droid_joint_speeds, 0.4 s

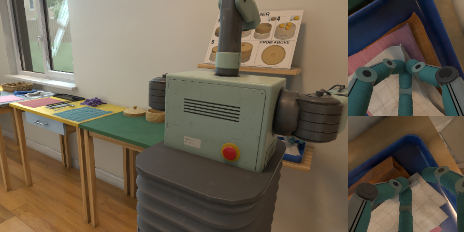R joints 89 15 -102 66 -138 90 2, 685 -135 49, 36 -20 -91, -84 -50 -22, 17, tips 0 -5 146, 28 16 147, -11 6 147. L joints 89 10 -102 69 -133 86 41, 662 54 44, 36 8 -93, 93 1 36, 2, tips 0 8 147, 7 -5 146, -8 -5 146. Torso joints 290. Base. Camera -583 -230 484, 81 52 -28, 55 -84 3

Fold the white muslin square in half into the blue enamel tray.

[0.00, 0.00, 0.00, 0.00, 0.00, 0.00, 0.00, 0.91, 0.000, -0.018, 0.002, -0.015, -0.009, 0.000, -0.016, 0.009, 0.003, 0.00, 0.00, 0.00, -0.01, 0.00, 0.00, -0.01, 1.00, 0.000, 0.012, 0.001, 0.010, -0.005, 0.003, -0.009, -0.005, 0.003, 0.000, 0.000, 0.000, 0.000]
